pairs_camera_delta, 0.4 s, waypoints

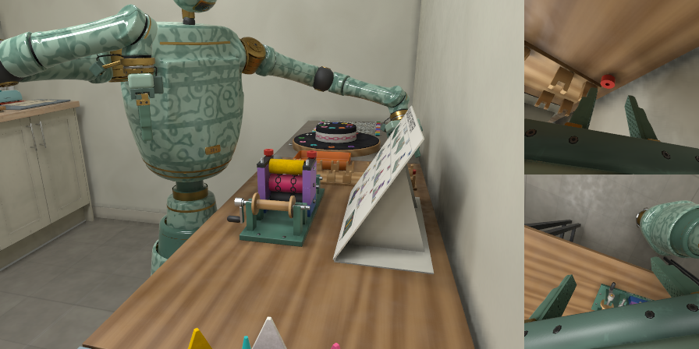R -255 -98 879, 3 95 30, -31 -28 91, 110. L 506 -68 1367, 16 96 -24, 97 -11 22, 42. Base. Camera 424, -3 -95 -30

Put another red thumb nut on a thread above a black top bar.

R: position x=+0 y=+0 z=+0 | L: position x=+1 y=+53 z=-10 rotation rx=+0.0 ry=-0.5 rz=+0.0 | base forward=+0 left=+0 turn_left=+0.0
